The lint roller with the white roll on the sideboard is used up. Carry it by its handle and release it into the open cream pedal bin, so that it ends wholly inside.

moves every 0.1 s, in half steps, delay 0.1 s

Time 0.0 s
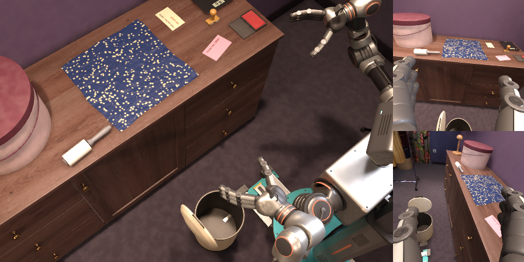C564 R600760476412532465456474586126t500425645i523574647m500574647r477574647e681819503 L540763345437526573576500565126t500576645i523426647m500426647r477426647e553810253

hold
B500500502
B501500508
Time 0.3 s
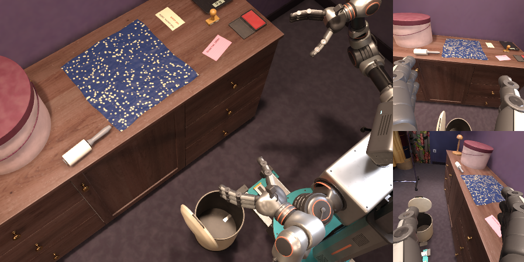C564 R600760476412532465456474586126t500425645i523574647m500574647r477574647e681819503 L540763345437526573576500565126t500576645i523426647m500426647r477426647e553810252

B502500516
B502500525
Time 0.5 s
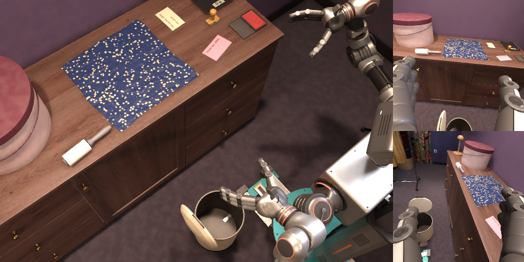C564 R597760475413532463454474585126t500425645i523574647m500574647r477574647e677819504 L540763343435526572574500567126t500576645i523426647m500426647r477426647e555810250

B503500533
B504500540
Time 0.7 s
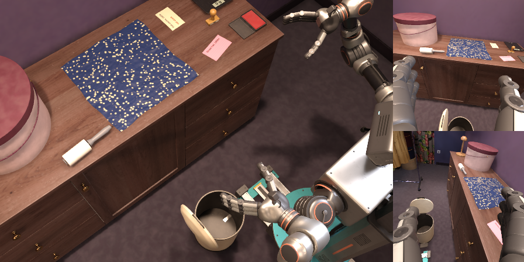C564 R591760472415532459450474583126t500425645i523574647m500574647r477574647e670819505 L541763337432526568571500571126t500576645i523426647m500426647r477426647e560810246

B505500546
B506499553
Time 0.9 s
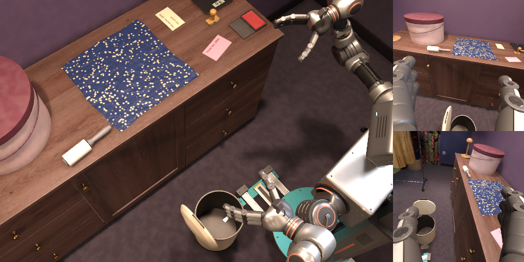C564 R582760468418532453444474579126t500425645i523574647m500574647r477574647e659819506 L542763329427526563566500575126t500576645i523426647m500426647r477426647e568810239

B506499559
B507499564
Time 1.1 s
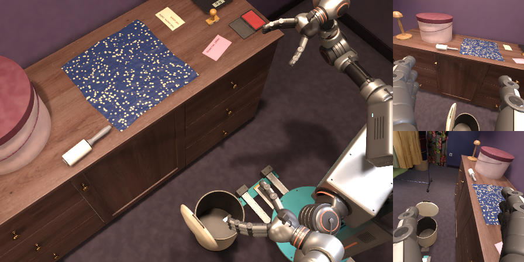C564 R572761461422532446438474573126t500425645i523574647m500574647r477574647e645819506 L544763320422526557559500581126t500576645i523426647m500426647r477426647e579810233

B507498569
B508498573
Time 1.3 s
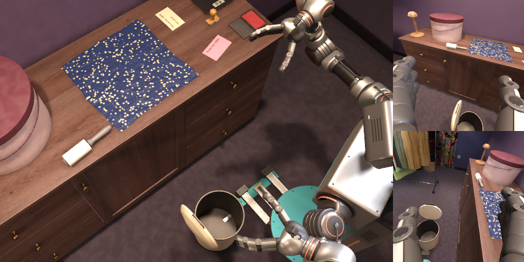C564 R561760453429532438430474566126t500425645i523574647m500574647r477574647e628819505 L548763309416526548550500587126t500576645i523426647m500426647r477426647e592810226

B508497576
B509496579
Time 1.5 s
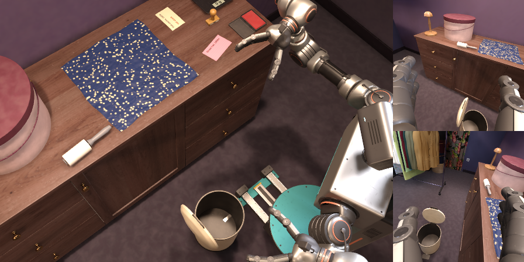C564 R550761442437532430423474558126t500425645i523574647m500574647r477574647e611819502 L554763298411526538539500592126t500576645i523426647m500426647r477426647e607810221

B509496580
B508495581
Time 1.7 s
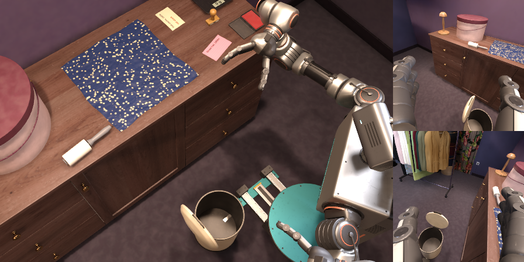C564 R540760429446532422416474548126t500425645i523574647m500574647r477574647e593819497 L562763287407526526527500596126t500576645i523426647m500426647r477426647e624810217

B508495581
B508495580
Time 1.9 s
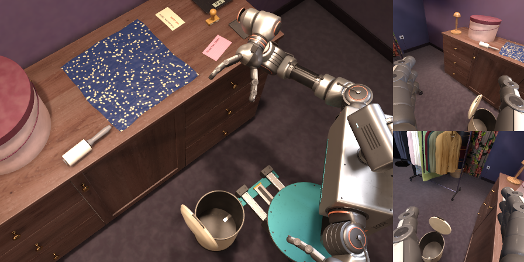C564 R532760416456532416411474537126t500425645i523574647m500574647r477574647e575819489 L572763277405526514515500599126t500576645i523426647m500426647r477426647e642810216

B507494578
B506494575
